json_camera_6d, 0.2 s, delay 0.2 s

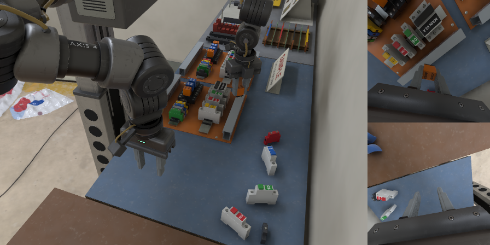R -79 105 696, -1 75 66, -91 -27 30, 42. L 199 -113 1036, 0 76 66, 96 -18 21, 27. Base. Camera 712, 1 -75 -66
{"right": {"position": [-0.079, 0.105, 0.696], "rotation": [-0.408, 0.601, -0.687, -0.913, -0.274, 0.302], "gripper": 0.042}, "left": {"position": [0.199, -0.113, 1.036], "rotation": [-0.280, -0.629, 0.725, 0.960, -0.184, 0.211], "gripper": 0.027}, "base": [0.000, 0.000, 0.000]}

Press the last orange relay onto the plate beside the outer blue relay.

{"right": {"position": [-0.079, 0.105, 0.696], "rotation": [-0.408, 0.600, -0.688, -0.913, -0.274, 0.303], "gripper": 0.042}, "left": {"position": [0.102, -0.186, 1.119], "rotation": [0.120, -0.651, 0.750, 0.993, 0.086, -0.084], "gripper": 0.015}, "base": [0.000, 0.000, 0.000]}
